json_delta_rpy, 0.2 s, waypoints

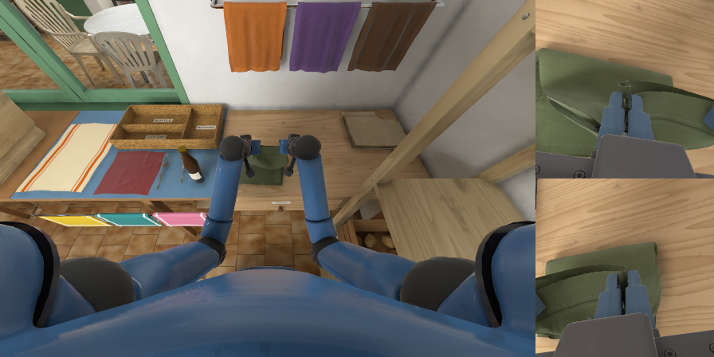R 607 -71 970, 65 19 -73, 6 -98 -21, 9. L 603 55 970, 65 -20 -73, -7 -98 20, 7. Base. Head 0 58. Camera 104 0 1539, 53 0 -85, 0 -100 0

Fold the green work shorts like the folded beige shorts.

{"right": {"position": {"x": -2.7, "y": -0.1, "z": 2.0}, "rotation": {"roll": 0.0, "pitch": -0.2, "yaw": 0.0}, "grip": 0.08}, "left": {"position": {"x": -2.7, "y": 0.0, "z": 2.1}, "rotation": {"roll": 0.0, "pitch": -0.2, "yaw": 0.0}, "grip": 0.05}}
